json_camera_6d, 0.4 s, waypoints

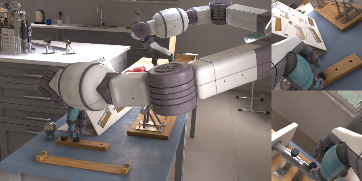R 145 -96 1812, 4 97 25, 100 -2 -9, 29, tips 21 33 154, 34 83 154, 9 83 154. L -225 151 1289, -2 95 32, -24 30 -92, 29, tips 21 -33 153, 34 -83 155, 9 -83 155. Base. Camera 533, 3 -97 -26
{"right": {"position": [0.145, -0.096, 1.812], "rotation": [0.081, -0.255, 0.964, 0.996, -0.018, -0.088], "gripper": 0.029, "thumb": [0.021, 0.033, 0.154], "index": [0.034, 0.083, 0.154], "middle": [0.009, 0.083, 0.154]}, "left": {"position": [-0.225, 0.151, 1.289], "rotation": [0.970, 0.092, -0.226, -0.243, 0.304, -0.921], "gripper": 0.029, "thumb": [0.021, -0.033, 0.153], "index": [0.034, -0.083, 0.155], "middle": [0.009, -0.083, 0.155]}, "base": [0.000, 0.000, 0.000]}

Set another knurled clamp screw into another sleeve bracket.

{"right": {"position": [0.145, -0.096, 1.812], "rotation": [0.081, -0.255, 0.964, 0.996, -0.018, -0.089], "gripper": 0.029, "thumb": [0.021, 0.033, 0.154], "index": [0.034, 0.082, 0.155], "middle": [0.009, 0.083, 0.155]}, "left": {"position": [-0.225, 0.170, 1.294], "rotation": [0.970, 0.093, -0.225, -0.243, 0.302, -0.922], "gripper": 0.030, "thumb": [0.021, -0.033, 0.153], "index": [0.034, -0.083, 0.155], "middle": [0.009, -0.082, 0.155]}, "base": [0.000, 0.000, 0.000]}
